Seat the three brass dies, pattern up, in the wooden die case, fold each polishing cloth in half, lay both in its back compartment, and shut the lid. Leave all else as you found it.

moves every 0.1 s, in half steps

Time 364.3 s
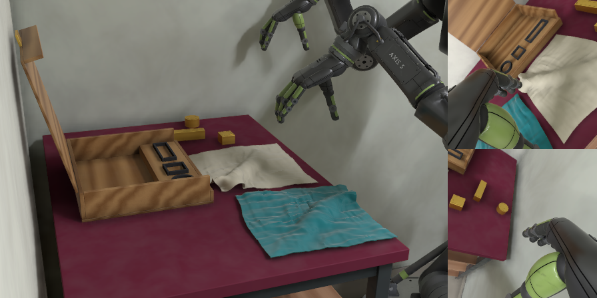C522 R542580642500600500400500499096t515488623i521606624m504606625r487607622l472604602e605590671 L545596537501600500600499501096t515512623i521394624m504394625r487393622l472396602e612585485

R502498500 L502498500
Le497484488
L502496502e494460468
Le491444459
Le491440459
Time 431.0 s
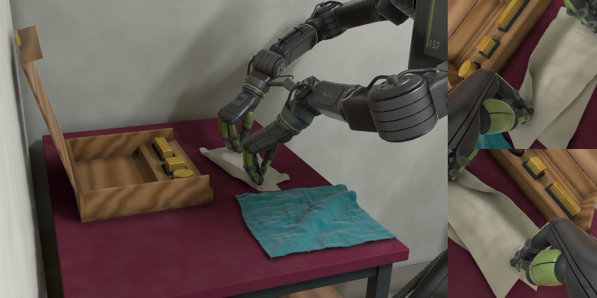C522 R509631578501600499419500441000t515549622i522547625m507550625r488547622l472549609e574564650 L521631534501600501599499488000t515452624i522448626m506454625r487453622l472451609e570567459

R490498503500496502500 L485498487
R488498503500494500500 L483498487500496502500
R490498503500494500500 L481498485500496502500
R490498503500494500500 L483498485500496500500
R490498503500494500500 L483500485500496500500e496492502
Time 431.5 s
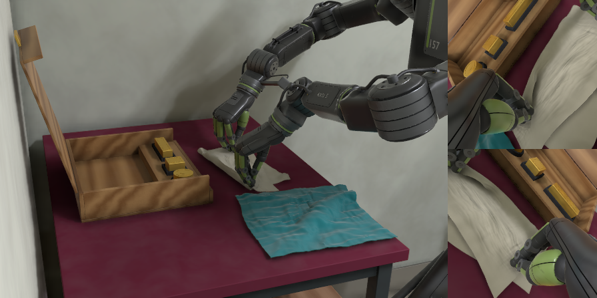C522 R505631579500600499422500437000t515549622i522547625m507550626r488547622l472549609e573563649 L516631531501600501600499491000t515452624i522449626m506454625r487453622l472451609e570566459

R492498501500494500500 L481500485500496500500
R492500501500494500500 L483502485
R492498501500494500500 L483500487500498500500
R492498501500494502500 L483498485498496500500
R494498500 L483486487
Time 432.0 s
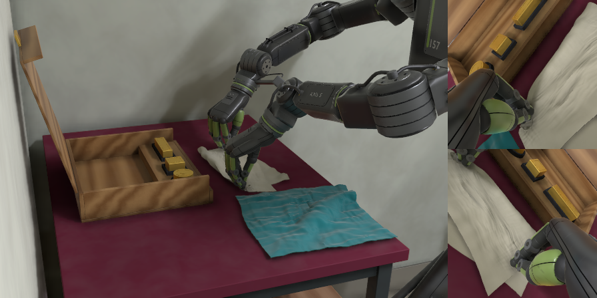C522 R503631580500600499426499433000t515549622i522547625m507550626r488547622l472549609e572564648 L510631528501600500600499494000t515452624i523448626m506454625r487453622l472451609e569565459

R498498500500498500500 L487474489
R500498500 L491468491
L496470494
L498482498
L502492500
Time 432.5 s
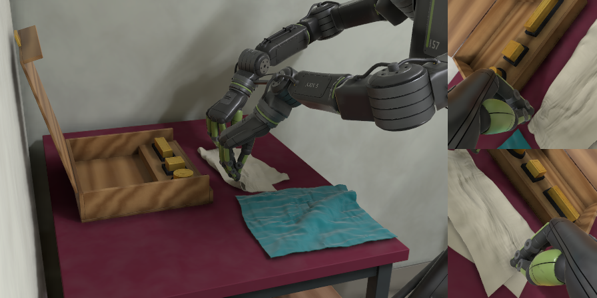C522 R502631580500600499426499432000t515549622i522547625m507550626r488547622l472549609e571564648 L508625526501600500600499495000t515452624i523448626m506454625r487453622l472451609e569562458

L502496500
Lt500503500i498502499m498496500r500496500l500498501
Lt500505500i498501499l500496500
hold
Lt501490495i499510496m500501499
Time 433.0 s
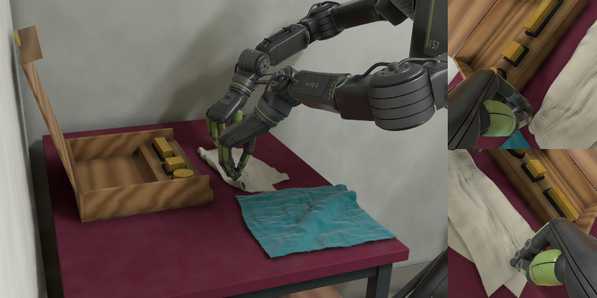C522 R502631580500600499426499432000t515549622i522547625m507550626r488547622l472549609e571564648 L508625526501600500600499495000t515455624i521446626m504452624r487449622l472448609e569562458

Lt502480491i499515494m500503498
Lt501487494i499511496m500501499
Lt500497499i499505498m499498501
Lt500502500i499503499
Lm499498501
hold
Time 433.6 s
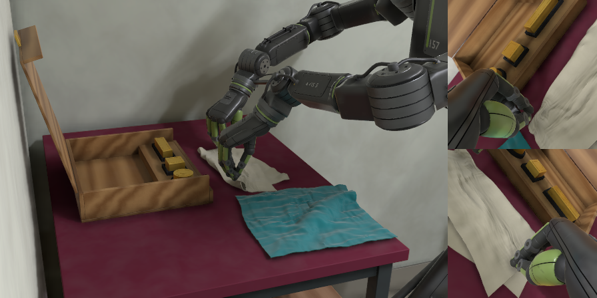C522 R502631580500600499426499432000t515549622i522547625m507550626r488547622l472549609e571564648 L508625526501600500600499495000t515455623i523447626m503452624r487449622l472447609e569562458

hold
Li499503499
Lm500498501
hold
Lt500500499
hold
hold
hold
Lt500499500
hold
hold
Lm500501500
hold
hold
hold
hold
Lm501500500
Lt500498499
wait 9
L517498507502502502500
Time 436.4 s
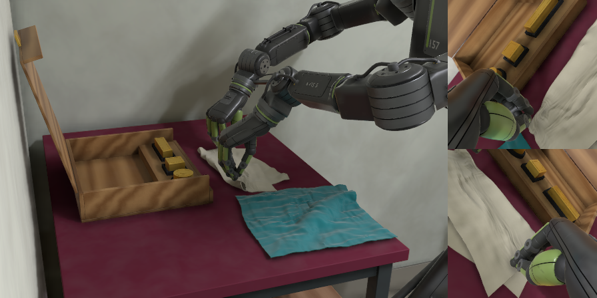C522 R502631580500600499426499432000t515549622i522547625m507550626r488547622l472549609e571564648 L508625527501600500600499494000t514456623i522448626m504450625r487449622l472447609e569562458

L531500514502504502500
L540504519500506500500e500500500
L542508521500508500500
L538512519500506500500
L531518514500504500500
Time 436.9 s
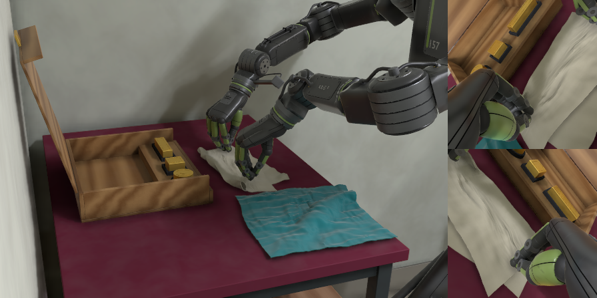C522 R502631580500600499426499432000t515549622i522547625m507550626r488547622l472549609e571564648 L517627532500600501599500489000t514456623i522448626m504450625r487449622l472447609e569563457

L523518510
R502500498 L515516507
L508514503
L506510502
R500498500502498500500 L506504504500498500500
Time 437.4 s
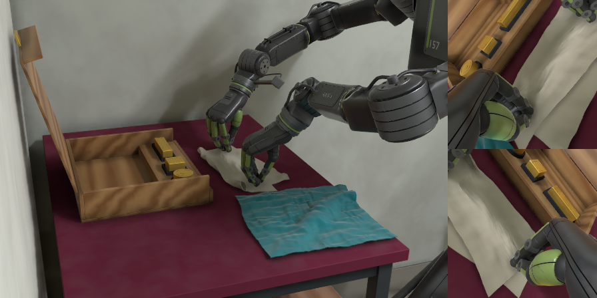C522 R502631580500600499426499432000t515549622i522547625m507550626r488547622l472549609e571564648 L520632533500600501599500488000t514456623i522448626m504450625r487449622l472447609e570567458

R496498502500496500500 L507500510500494500500t501490498i499508498m500506499r500504500l500504500
R490500503500494500500 L509498515500492500500t503477492i498515494m501510497
R488498503500494500500 L514498521500490500500t505465483i497522490m501513494
R488498503500492500500 L514498521500490500500t505465482i496522489
R488500503500492502500e490496495 L513498519500490500500i495521490
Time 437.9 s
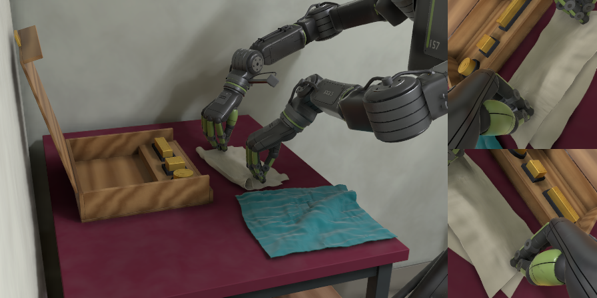C522 R499631581500600499431500428000t515549622i522547625m507550625r488547622l472549609e570564647 L523632538500600501600500497000t514451623i522449626m505451627r487453622l472451609e570568463

R488500505500492502500 L513500519500490500500i497522489
R488498505500492500500 L514500521500490500500t506467482i496523489
R490500505500492500500 L512498521500490500500e504520530
R490500505500492500500 L512498521500490500500e508526527
R492498505500492500500 L511500517500490500500e508522525
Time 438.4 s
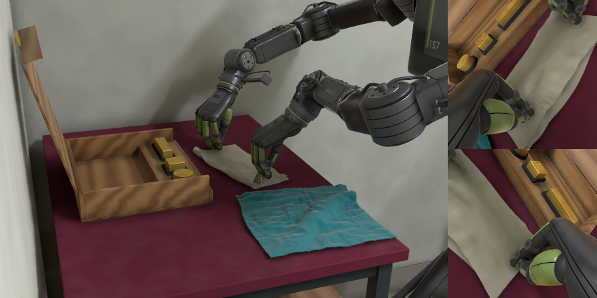C522 R495631582500600499436499423000t515549622i522547625m507550625r488547622l472549609e568564646 L526632544500600500600500506000t514451623i523450626m505451627r487453622l472451609e570573470

R492500503500494500500 L509500511500492500500e508518519
hold
L504498502
hold
L502500500
hold
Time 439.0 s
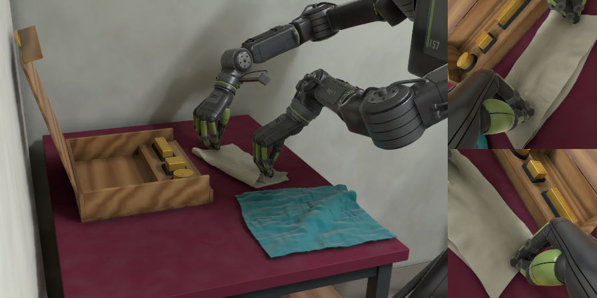C522 R495631583500600499438499422000t515549622i522547625m507550625r488547622l472549609e567564645 L526632546500600500600500509000t514451623i523450626m505451626r487453622l472451609e571575473

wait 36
R502490498 L504494498
R502482498 L504486494500502500500e506510496
R504472498500502500500 L505480484e511516485
R508466495500506500500 L506480473500502500500e508508475
R510466493500508502500 L503482466
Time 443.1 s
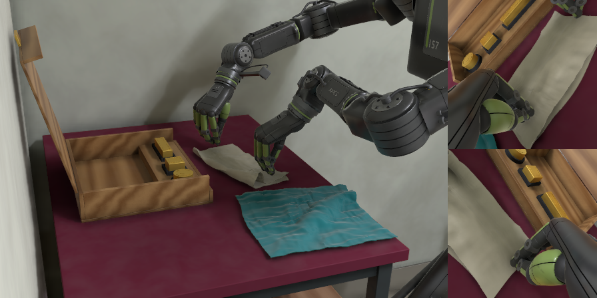C522 R495626582500600499436499423000t515549622i522547625m507550626r488547622l472549609e568562646 L527629543501600500600499508000t514450623i523450626m505451627r487453622l472451609e573577469

R509472491500508500500 L499486460t501504501i498501500m499500499r500498500l500499501
R509480491500508500500t501502499i499499499m497498499r500504500l500504500 L487492467t500507500i499499500m498498499r500496500l501496500
R507486491500506500500t500499500i499500500m497499500 L476496474i500499500
R508490493500506500500t500500499 L472500478t500505500m499498500
R510490493500506500500t500496500i500501500m499501500 L474502480t500502499m500499500
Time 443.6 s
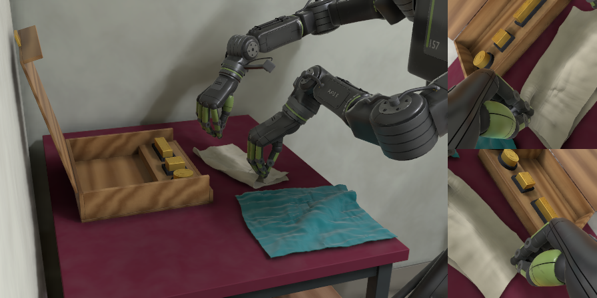C522 R497622580500600499431499427000t513548622i522550626m504551626r488551622l472552609e568560648 L522627535501600500600499507000t513457623i522450625m503449626r487449622l473447609e573575463

R510492493500506500500t500495500m499501500 L477504482t502489497i500506498m500506499r500504500l500504500
R509492491500504500500t500497500i501500500 L479506484t504474491i498513495m501511497
R508494493500504500500 L479506486t506463483i497519491m502513494
R508494493502504500500 L481508487t506466482m503512493
R508494493502504500500i500501500 L485510489t505473485i495514493
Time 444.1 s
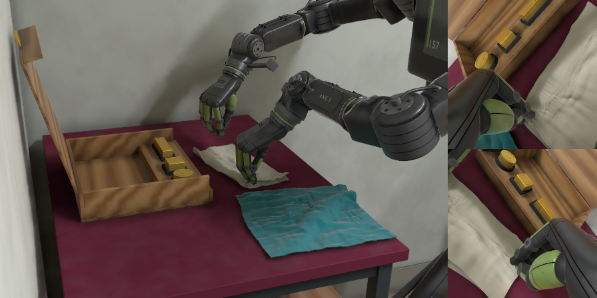C522 R498620579500600499428500431000t513547621i523550625m503551626r488551622l472553609e569560648 L516629531501600500600499507000t514445621i522453624m504452626r487453622l473451609e573575462

R508494493500504500500 L491512491i497518490m501511493
R508494493 L494510494i497519490
R506496496500502500500 L498506496e496496502
R504496496 L500494498
R506494496500502500500 L502482496500502500500
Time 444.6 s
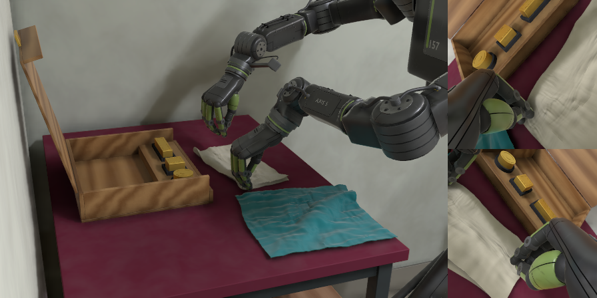C522 R499620578500600500426500432000t513547621i523550625m503551626r488551622l472553609e569560648 L514631529501600500600499507000t514444621i522453624m504453625r487453622l473451609e573575462

R506492494500504500500 L502472496500504500500
R507492491500504500500t499497501 L502466496500504502500
R507492491500504502500t499497500 L502470498500504502500
R506494494i501501501 L502478498
R504496498 L502488498500502500500
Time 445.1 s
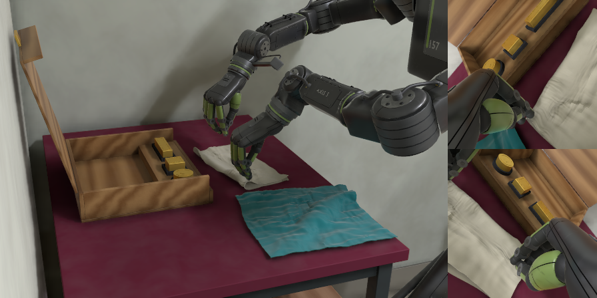C522 R500618576500600499424499435000t513546621i524551626m503551626r488551622l472553609e569560648 L514625529500600500600500504000t514443621i522453624m504453625r487453622l473451609e572572459

L502494500t501511504i499498501m500498501r500498500l500499501
Lt501513504i499497501m500496501r500496500l500496500
Ri499499500 Lt501513504i499497500l500496500
Ri498498499 Lt500512503i500499500m499497501
hold
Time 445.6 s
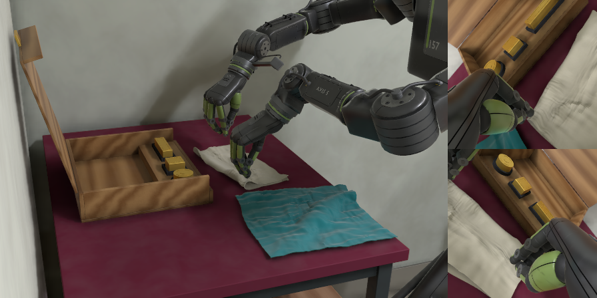C522 R500618576500600499424499435000t513544621i523550626m503551626r488551622l472553609e569560648 L514624529500600500600500504000t514446621i522451625m504453625r487449622l473448609e572572459

R504496498t499500501i500499500 L504498498t499512503i502497501m499496502
R507492487t499491503i501510503m499509502r499509502l499508502 L507490487t499520504i503489503m499488503r499491502l498492502
R514488475500502500500t500471503i501529504m499527503r499524503l497523503 L514478475t498533505i504470504m497469505r499476503l497475503
R526482452500504500500t501457501i501541501m499536501r499540500l499534500 L523462456500504500500t496546504i502459503m498459504r499460500l498466500
R537476431500504500500t502463499i499532499m501534498r501532498l501532496 L533452439500506500500t498546501i502463500m499462500r501468498l502468496e515474433
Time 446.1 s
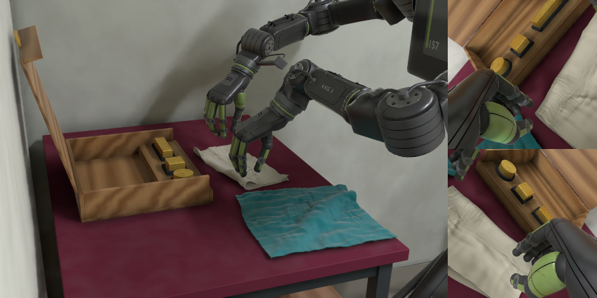C522 R503616571500600499423499436040t512519625i524573629m501575629r486574625l469574612e568561647 L516620524500600500600500502031t512474625i526429629m501427629r486426625l469425612e574570453

R544476416500506500500t502479499i498518498m502520497l502517497 L540458425500506500500t501528498i498477497m502481497e526474420
R547482410500506500500i498509498r501508498l502510497 L544470418500506500500i497487497m502490497r501492498l502490496e538480417
R549490408500506502500 L544484416500506500500t502505500i497492498e548486418
R551494406500506502500l501503499 L544492414500506502500i499493497l500498499e556488421
R551496406500506500500t501500500r500501500 L546496414500506500500i499494498e564488421
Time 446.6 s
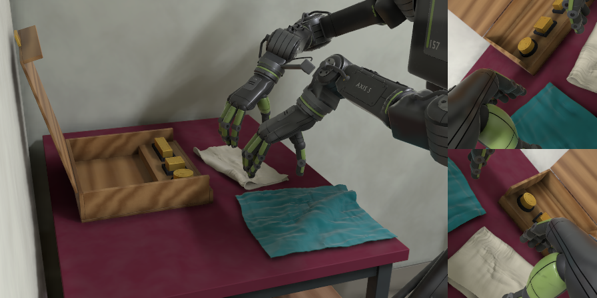C522 R516613547499600499420499440081t514498624i522594626m503595626r488594621l472595607e559571635 L527613502499600500600501497080t513501624i522408628m503405626r487406621l473407608e585565430

R551496404500506500500 L548498414500506500500t501500500m501500500e570484424
R551500404500506500500t501501500i499500499m501499499 L548500414500506500500i499499499
R551502406500506502500 L546504416500506500500t502500501i499501499
R548514414 L542516423498506500500
R542526425500504500500e492534420 L537526431498506500500
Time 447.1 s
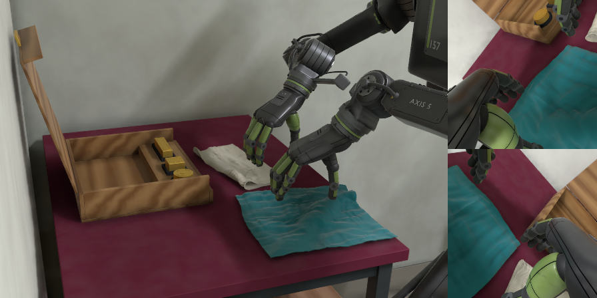C522 R529614521498600499417498445080t515499624i521594625m504594625r488595621l472595607e552583611 L539615479499600500600501491081t515501625i521406626m504405626r487406621l473407608e607561412

R532528443500504500500e497524440 L528528448t500499500
R519520464 L518520469500502500500
R509512485 L509510487
L504504498
hold
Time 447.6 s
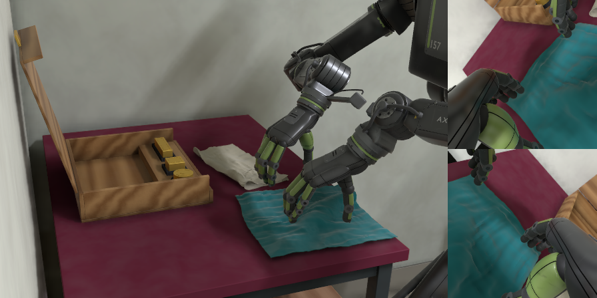C522 R533619512499600499416498446080t515499624i521594625m504594625r488595621l472595607e552587601 L543620471499600500599501489080t515500625i521406625m504405626r487406621l473406608e616560408

hold
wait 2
L500496504
R500498504
L500498504
R502498504 L500498504
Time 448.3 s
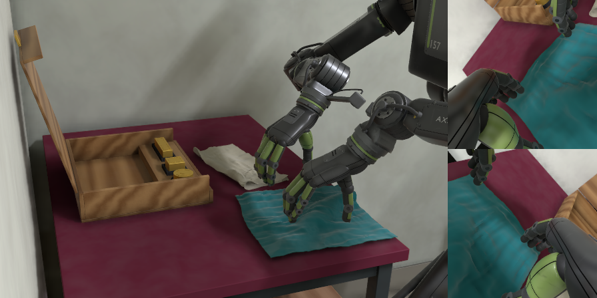C522 R533619513498600499416498446080t515499624i521594625m504594625r488595621l472595607e552587602 L543620471499600500599501489080t515500625i521406625m504405626r487406621l473406608e615560408

hold
hold
R504512506500502500500 L504510504
R507526510 L506524506
R509538511 L509536509
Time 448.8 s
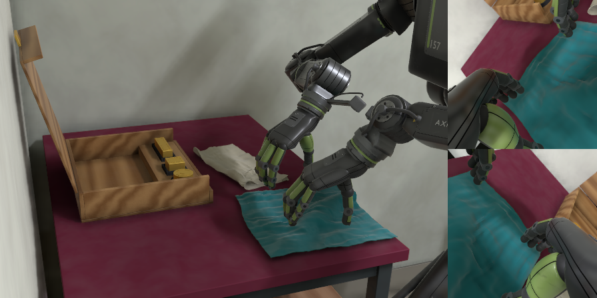C522 R534621513499600499415498447080t515499624i521594625m504594625r488595621l472595607e553588603 L544622471499600500599501489080t515500625i521406625m504405626r487406621l473406608e615562408

R511542511500502498500 L509540511500502500500
R509536509 L507534508
R504526506 L504526504e496506504
R502518502 L502518502e494500502
R500512500 L500510502e496504502
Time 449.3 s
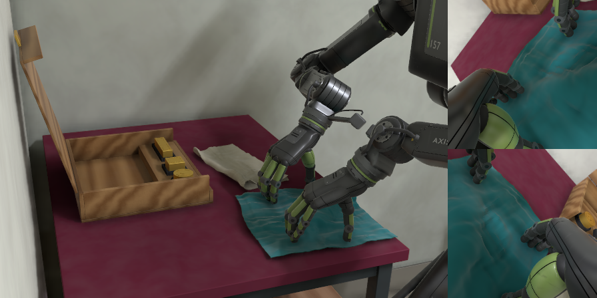C522 R535631515500600499415499448080t515499624i521594625m504594625r488595621l472595607e557591605 L545632473499600500599501488080t515500625i521406625m504405626r487406621l473406608e615565410

R502508502 L500508502e500508502
R502508502 L502506502
R502508502t501500501m500502501
hold
Lt501500500
